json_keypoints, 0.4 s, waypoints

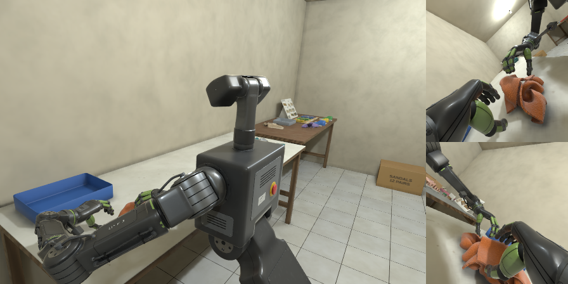R 412 56 872, 52 50 -69, 49 49 72, 60, tips 15 9 124, 21 84 125, 4 85 125, -13 84 122, -27 86 109. L 507 168 856, 7 -62 -79, -7 78 -62, 45, tips 15 -17 124, 21 -77 125, 4 -77 125, -12 -78 122, -28 -80 109. Base. Camera -318 694 1438, 53 -81 -27, -83 -56 5
{"right": {"points": [349.4, -4.5, 955.1, 392.5, 36.0, 843.3, 431.7, 75.0, 901.2], "thumb": [15.2, 9.4, 124.5], "index": [21.0, 84.2, 125.3], "middle": [4.0, 84.6, 125.2], "ring": [-12.7, 84.4, 121.6], "little": [-27.5, 86.5, 109.5]}, "left": {"points": [498.2, 241.5, 949.9, 504.4, 193.1, 835.6, 509.1, 142.1, 875.9], "thumb": [15.0, -16.9, 124.4], "index": [21.0, -76.9, 125.3], "middle": [3.9, -77.3, 125.3], "ring": [-12.4, -77.5, 121.5], "little": [-27.5, -79.8, 109.1]}, "base": [0.0, 0.0, 0.000]}

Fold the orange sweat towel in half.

{"right": {"points": [378.1, -8.9, 1020.1, 391.1, 0.3, 894.6, 443.6, 49.9, 929.3], "thumb": [15.3, 9.3, 124.5], "index": [21.1, 84.7, 125.0], "middle": [4.0, 83.9, 125.2], "ring": [-12.7, 84.6, 121.6], "little": [-27.4, 86.5, 109.5]}, "left": {"points": [498.4, 241.4, 949.8, 504.6, 193.2, 835.3, 509.4, 141.9, 876.0], "thumb": [15.2, -16.7, 124.4], "index": [20.8, -76.5, 125.1], "middle": [3.9, -77.2, 125.3], "ring": [-12.5, -77.3, 121.5], "little": [-27.5, -79.6, 109.1]}}
